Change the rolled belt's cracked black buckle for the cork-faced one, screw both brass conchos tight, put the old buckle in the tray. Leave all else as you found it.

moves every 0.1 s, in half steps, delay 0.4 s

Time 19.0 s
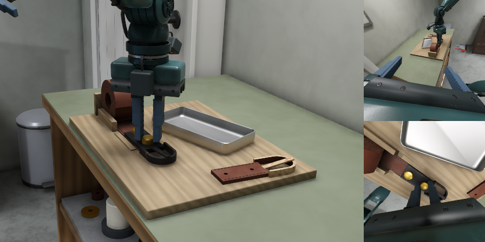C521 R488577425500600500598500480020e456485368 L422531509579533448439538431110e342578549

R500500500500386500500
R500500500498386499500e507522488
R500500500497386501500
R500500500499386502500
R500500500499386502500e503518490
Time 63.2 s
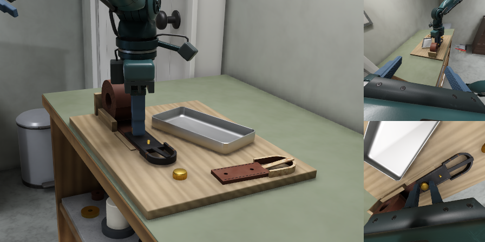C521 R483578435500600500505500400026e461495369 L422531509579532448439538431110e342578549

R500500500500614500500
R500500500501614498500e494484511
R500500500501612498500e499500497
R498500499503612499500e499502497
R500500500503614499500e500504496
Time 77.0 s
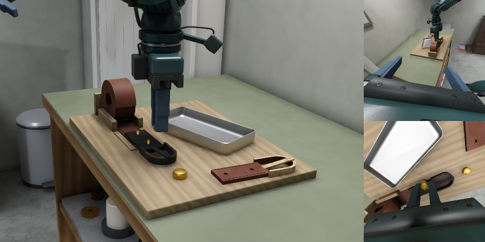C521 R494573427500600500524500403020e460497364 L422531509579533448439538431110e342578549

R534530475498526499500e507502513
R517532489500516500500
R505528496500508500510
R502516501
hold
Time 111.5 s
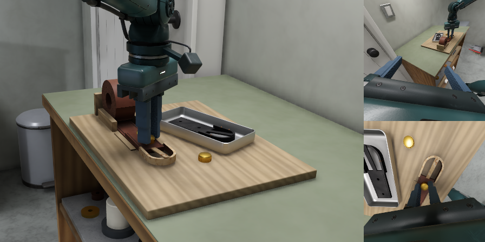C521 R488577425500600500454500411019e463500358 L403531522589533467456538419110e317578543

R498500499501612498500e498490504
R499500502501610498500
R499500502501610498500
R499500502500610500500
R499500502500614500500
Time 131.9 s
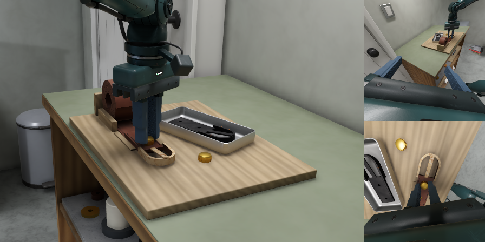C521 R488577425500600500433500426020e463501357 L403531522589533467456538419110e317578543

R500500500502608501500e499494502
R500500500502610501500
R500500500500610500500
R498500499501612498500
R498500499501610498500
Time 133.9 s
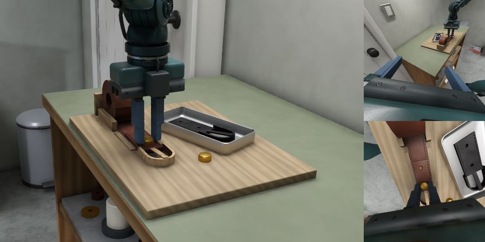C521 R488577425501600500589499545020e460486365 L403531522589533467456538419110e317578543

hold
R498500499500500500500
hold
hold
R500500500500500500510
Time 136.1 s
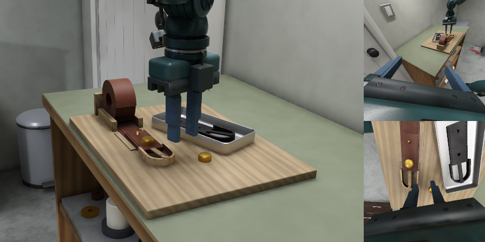C521 R504573418500600500568500573030e461490363 L403531522589533467456538419110e317578543

R503504499498412499500
R500504500500404500500
R500504500500402500500
R500504500500400500500
R500504500500402500500
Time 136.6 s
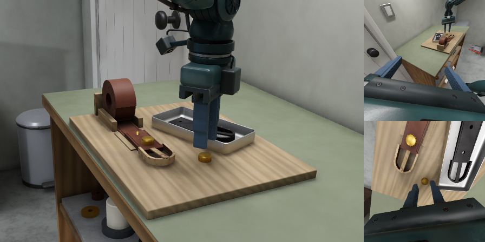C521 R511574415500600500534500594030e464494363 L403531522589533467456538419110e317578543

R500504500500402500500
R500504500499404502500
R499504502499402502500e503516495
R502504501500402500500
R500506500500402500500
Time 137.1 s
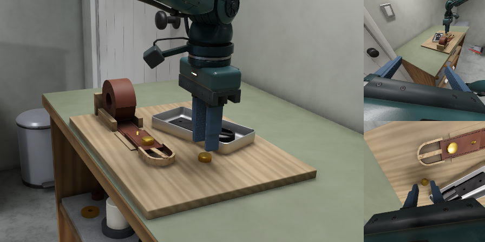C521 R511575415500600500448500586030e464498361 L403531522589533467456538419110e317578543

R500504500500426500500
R500502500500462500500
R500500500
hold
hold
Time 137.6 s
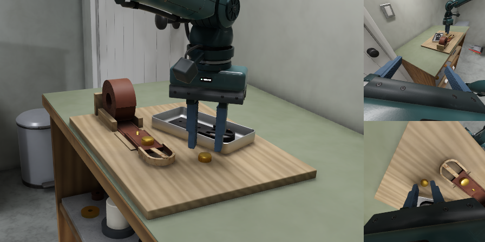C521 R511576415500600500401500514030e465501360 L403531522589533467456538419110e317578543

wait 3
R500510500
R500520500
R500522500
R502516501
R500510500
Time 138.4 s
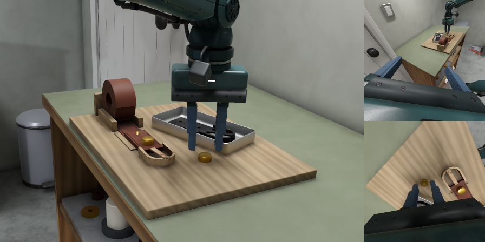C521 R511576415500600500400500498030e465502359 L403531522589533467456538419110e317578543

R500504500
hold
R500500500500500500479
R500500500
hold
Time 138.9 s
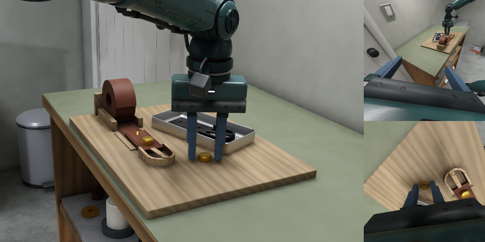C521 R511581415500600500400500498030e465502360 L403531522589533467456538419110e317578543

hold
hold
hold
R499478502500490500500
R493458505500480500500
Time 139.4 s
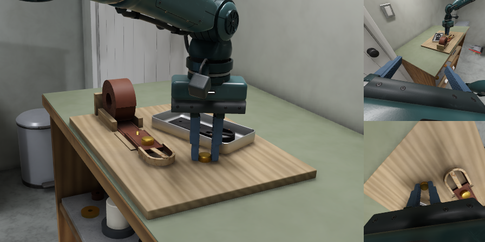C521 R511581415500600500400500498020e466503360 L403531522589533467456538419110e317578543

R474458518500472500500
R454470529500468500500
R445482538498464499500e496494498
R442490539500464500500
R441494541499464502500
R442494539499464502500
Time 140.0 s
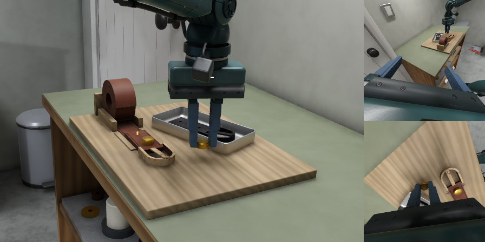C521 R509574417500600500401500485020e464501359 L403531522589533467456538419110e317578543

R442494539499464502500
R447496535502468501500
R459498528502474501500
R472502521500480500500
R485502510
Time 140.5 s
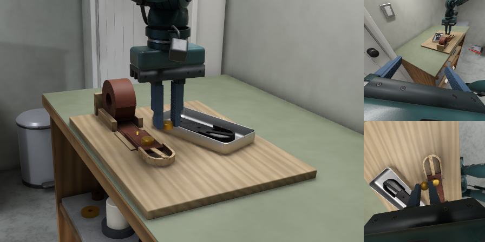C521 R494571427500600499411500454020e464498361 L403531522589533467456538419110e317578543

R494502503
R500500500502500501500
hold
hold
hold
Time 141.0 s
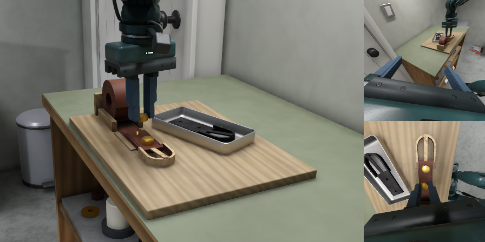C521 R484571433500600499423500436020e465495364 L403531522589533467456538419110e317578543

hold
R495512504
R491522509
R491524509
R494520503
R497514501
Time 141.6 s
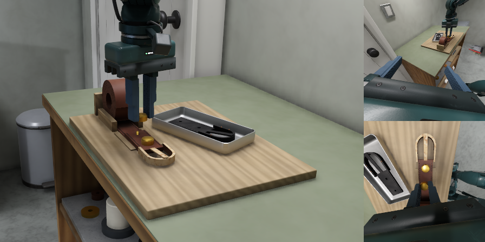C521 R484571433500600500423500436020e465496364 L403531522589533467456538419110e317578543

R500510500
R500506500
R500506500500506500500
R500504500500542500500e502502501
R500502500500580500500
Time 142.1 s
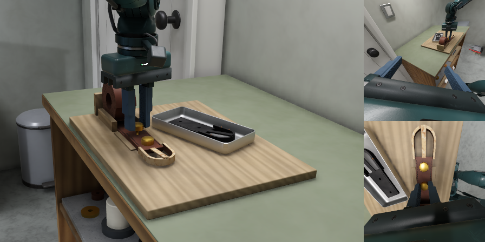C521 R483576435500600500423500436020e466496366 L403531522589533467456538419110e317578543

R500500500501600498500
R500500500501604498500
R500500500501602498500
R500500500500602500500e499490506
R500500500501604498500
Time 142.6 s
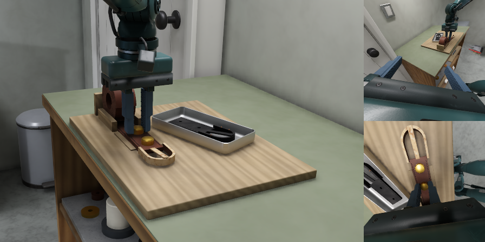C521 R483577435500600500408500461020e466496366 L403531522589533467456538419110e317578543

R500500500501606498500
R500500500501604498500
R502500501500602500500
R500500500500602500500
R500500500501606498500e494482511
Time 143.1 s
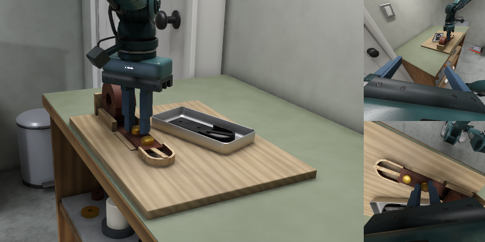C521 R483577435500600500410500543020e465492368 L403531522589533467456538419110e317578543

R500500500501604498500
R500500500500604500500
R500500500500604500500
R500500500500604500500
R500500500501602498500
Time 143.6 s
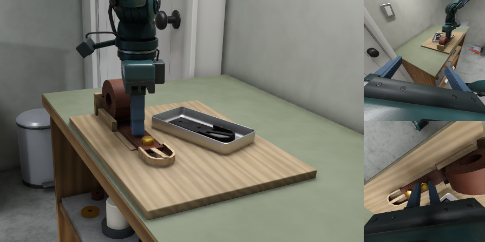C521 R483578435500600500491500600020e464487371 L403531522589533467456538419110e317578543

R501500498501604498500e490478518
R501500498501604498500e497494505
R501500498500598500510
R500500500500562500506
R500500500500524500500
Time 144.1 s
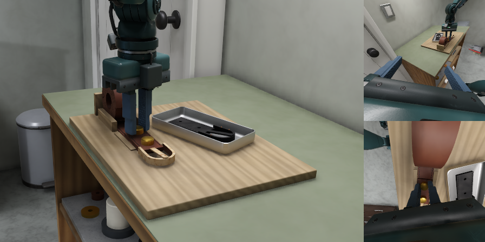C521 R483578435500600500576500565020e462481376 L403531522589533467456538419110e317578543

hold
R500502500500492500500e502508492
R500500500500454500500e507518483
R500500500500412500500
R500500500500390500500
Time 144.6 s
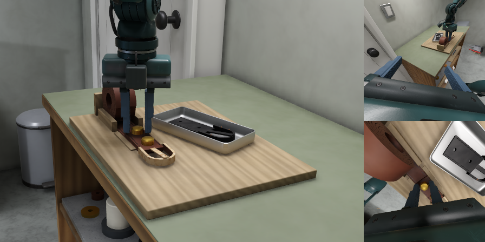C521 R483577435500600500600500505026e461478378 L403531522589533467456538419110e317578543

R500500500497388501500
R500500500497386501500
R500500500500388500500e509530480
R500500500500386500500
R500500500500386500500
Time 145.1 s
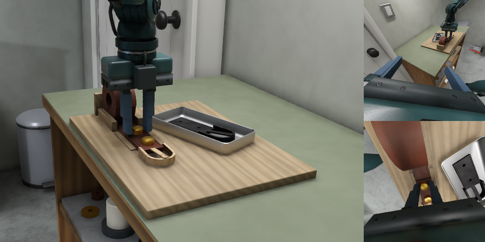C521 R483578435500600500584500554026e462483374 L403531522589533467456538419110e317578543

R499500502499388502500
R500500500499386502500
R502500501500386500500e507522488
R500500500500388500500
R500500500500388500500
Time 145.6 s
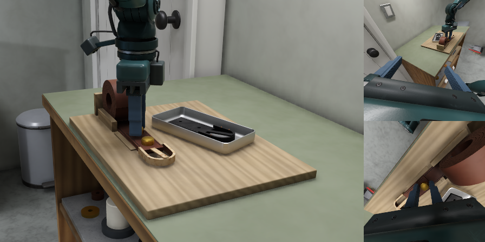C521 R483578435500600500507500600026e464489370 L403531522589533467456538419110e317578543

R500500500498388499500
R500500500498388499500e504516493
R500500500499388502500
R500500500499388502500
R499500502500388500500
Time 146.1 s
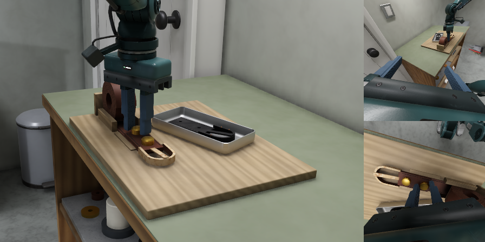C521 R483577435500600500412500548026e466494367 L403531522589533467456538419110e317578543

R500500500500386500500e502514496
R500500500499386502500
R500500500497386501500
R500500500498386499500e503512495
R500500500500386500500
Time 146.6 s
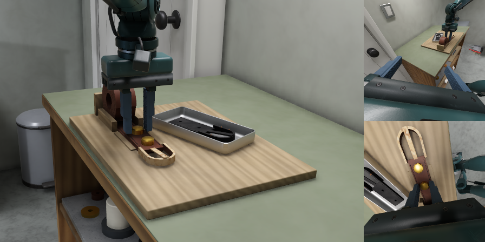C521 R483577435500600500413500451026e467497366 L403531522589533467456538419110e317578543

R500500500499386502500
R500500500499388502500
R500500500500388500500e501510498
R500500500500386500500
R500500500498394499500
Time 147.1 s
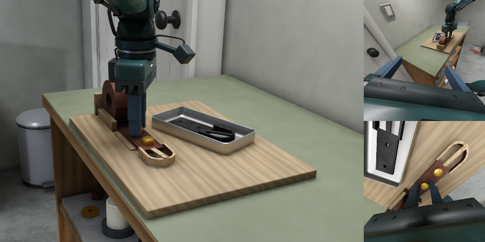C521 R483577435500600500498500400026e467500365 L403531522589533467456538419110e317578543

R500500500498434499500
R500500500500474500500
hold
R500500500500500500484
hold
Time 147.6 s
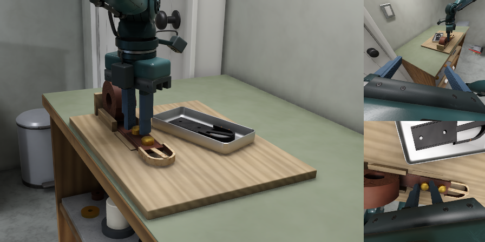C521 R483577435500600500583500445026e467502364 L403531522589533467456538419110e317578543

hold
hold
hold
hold
R500500500500546500500e501504498
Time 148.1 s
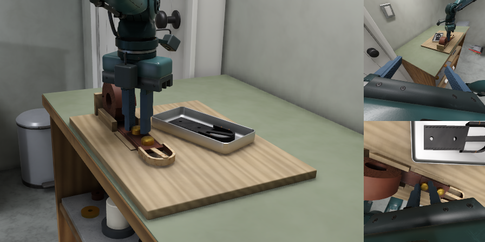C521 R483577435500600500589500455020e467502364 L403531522589533467456538419110e317578543

R500500500500592500500
R501500498502610501500
R501500498502610501500
R501500498500610500500e499494502
R501500498501614498500
R501500498501612498500
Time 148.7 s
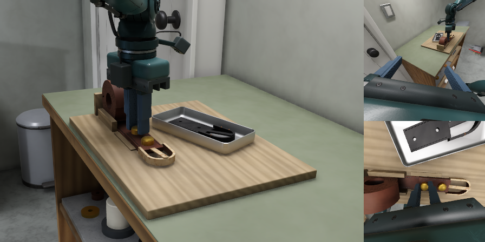C521 R483577435500600500563500422020e468502364 L403531522589533467456538419110e317578543

R499500497503612499500
R499500497502612501500e498496499
R498500499500614500500
R498500499500612500500
R498500499501610498500e497494501
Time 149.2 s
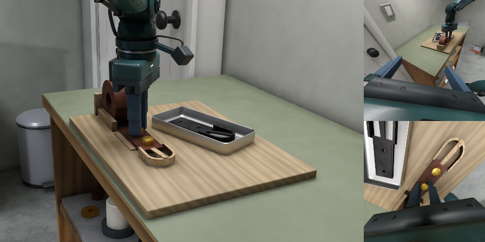C521 R483577435500600500468500405020e467499365 L403531522589533467456538419110e317578543

R498500499501612498500
R498500499502612501500
R498500499500612500500
R498500499500612500500
R498500499500612500500e497488505
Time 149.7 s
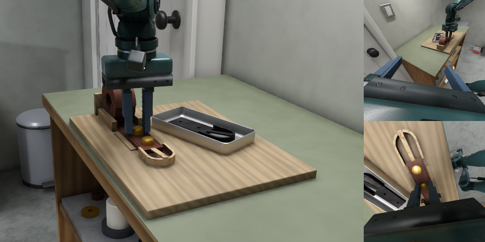C521 R483577434500600500402500478020e466497365 L403531522589532467456538419110e317578543

R498500499500612500500
R497500501500612500500
R497500501500612500500
R497500501498612499500e496482511
R497500501498612499500
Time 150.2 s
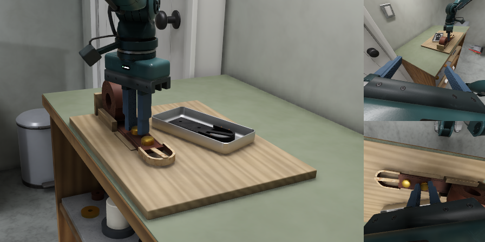C521 R483577434500600500430500571020e465494367 L403531522589533467456538419110e317578543

R497500501500612500500
R498500499500610500500
R498500499500612500500
R498500499500612500500e495478518
R500500500500610500500
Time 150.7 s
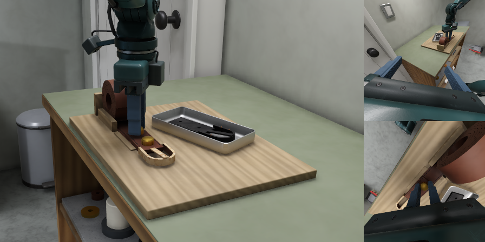C521 R483577435500600500515500599020e464489369 L403531522589533467456538419110e317578543

R500500500502604501510
R500500500500568500506
R500500500500518500500
R500500500499458502500
R500500500499412502500
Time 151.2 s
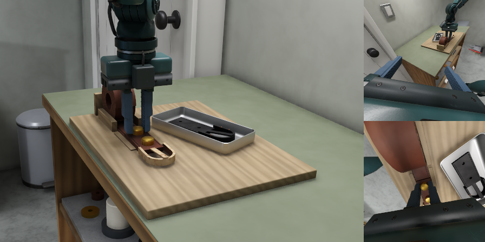C521 R483577435501600500591499540020e462483374 L403531522589533467456538419110e317578543

R500500500500392500500
R500500500500388500500e510530478
R500500500500386500500
R502500501498386499500
R500500500498388499500
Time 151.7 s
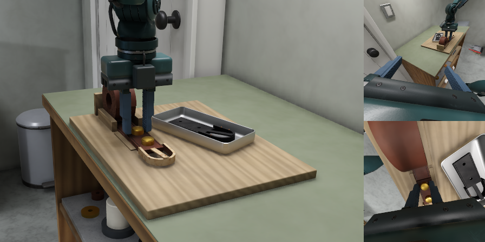C521 R483577435500600500586500551026e462483374 L403531522589533467456538419110e317578543

R500500500499386502500e507524488
R500500500499386502500
R500500500500388500500
R500498500500386500500
R500500500500386500500
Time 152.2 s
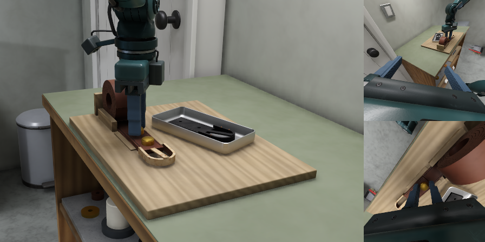C521 R483577435500600500501500600026e464489370 L403531522589533467456538419110e317578543

R500500500500388500500e505520491
R500500500498388499500
R500500500498388499500
R500500500499386502500
R500500500499386502500e503514495
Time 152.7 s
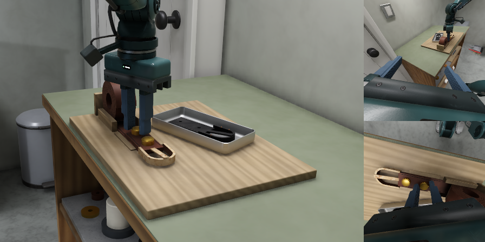C521 R483577435500600500415500552026e466494367 L403531522589533467456538419110e317578543

R500500500500386500500
R500500500500388500500
R500500500498386499500e503512495
R500500500497386501500
R500500500499388502500
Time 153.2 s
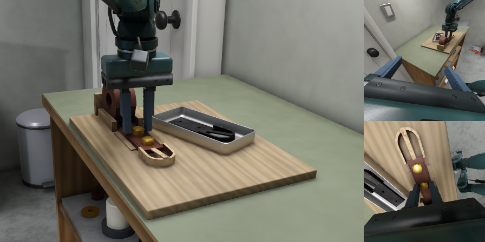C521 R483577435500600500411500455026e466497366 L403531522589533467456538419110e317578543

R500500500500388500500
R500500500500386500500e500510496
R500500500497388501500
R500500500497388501500
R500500500500388500500e502512496
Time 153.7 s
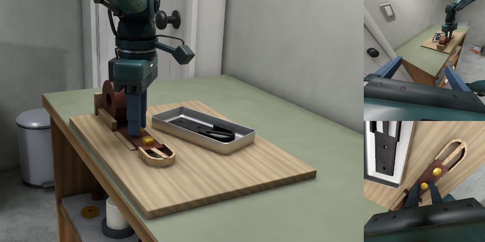C521 R483577435500600500493500400026e467500365 L403531522589533467456538419110e317578543

R500500500500392500500
R501500498500432500500
R500500500500474500500
hold
R500500500500500500484
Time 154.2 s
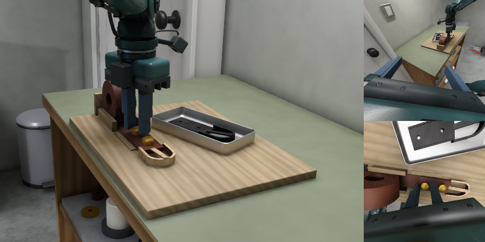C521 R483577435500600500582500442026e467502364 L403531522589533467456538419110e317578543

hold
hold
hold
hold
hold
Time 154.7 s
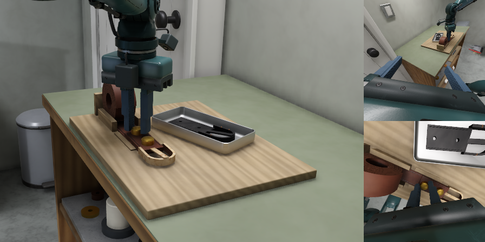C521 R483577435500600500592500460020e467503363 L403531522589533467456538419110e317578543

R500500500500546500500
R500500500500592500500
R500500500500612500500e500498500
R500500500500614500500
R500500500501614498500
R500500500501614498500
R500500500501614498500
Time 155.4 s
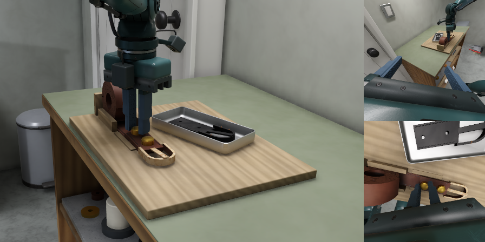C521 R483577435500600500581500442019e467502364 L403531522589533467456538419110e317578543

R500500500502614501500e499496502
R500500500502614501500
R500500500503614499500
R498500499501614498500
R500500500501614498500e499494502
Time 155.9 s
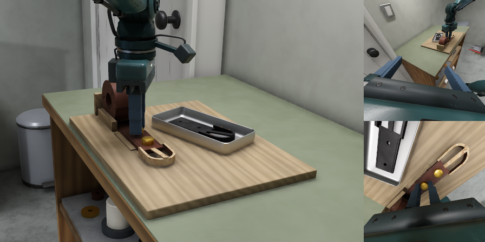C521 R483577435500600500482500402019e467499365 L403531522589533467456538419110e317578543

R500500500500612500500
R498500499500614500500
R498500499500614500500
R498500499500612500500
R498500499500614500500e498490504
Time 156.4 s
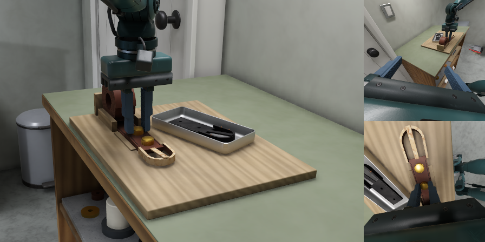C521 R483577435500600500407500464019e466497365 L403531522589533467456538419110e317578543

R498500499501614498500
R498500499501612498500
R498502499500614500500
R498502499499614502500
R498502499500614500500e496484511
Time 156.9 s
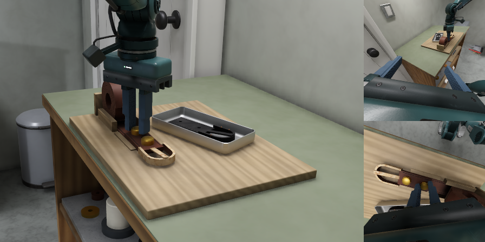C521 R483577435500600500416500554019e466494367 L403531522589533467456538419110e317578543

R498500499500614500500
R498500499500614500500
R498500499500612500500
R498500499500614500500
R498500499500614500500e493478517
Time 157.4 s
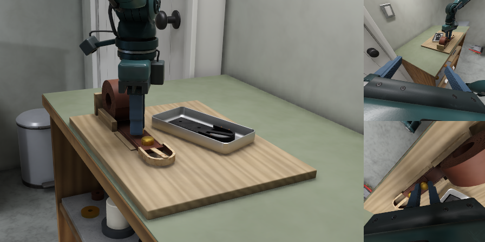C521 R483577435500600500512500599019e465490369 L403531522589533467456538419110e317578543

R498500499500606500510
R498500499500568500506
R500500500500526500500
hold
R503500499500492500500
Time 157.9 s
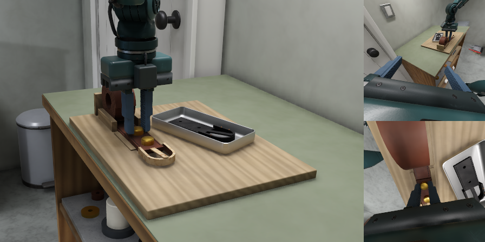C521 R483577435500600500587500549019e463484373 L403531522589533467456538419110e317578543

R500500500500454500500
R500500500500412500500
R500500500499390502500
R500500500499388502500
R500500500500388500500e509528484
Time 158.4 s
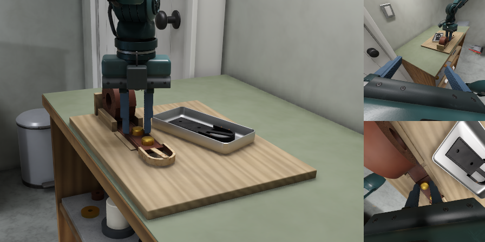C521 R483578434500600500599500513025e462482374 L403531522589533467456538419110e317578543

R500500500500388500500
R500500500498386499500
R502500501498386499500
R500500500500386500500e505522487
R500500500499388502500
